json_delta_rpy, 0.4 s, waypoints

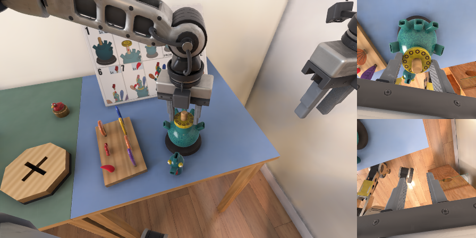R 390 -175 231, 0 0 -100, 42 -91 0, 37. L 399 71 130, 0 0 -100, 3 -100 0, 51. Base. Head 13 50. Camera 115 18 468, 62 15 -77, 23 -97 0

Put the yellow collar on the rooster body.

{"right": {"position": {"x": -0.3, "y": 0.1, "z": 0.2}}, "left": {"position": {"x": 0.0, "y": 0.0, "z": -7.8}, "rotation": {"roll": -0.1, "pitch": 0.0, "yaw": 0.0}, "grip": 0.42}, "base": {"forward": -0.1, "left": 0.0, "turn_left": 0.0}}
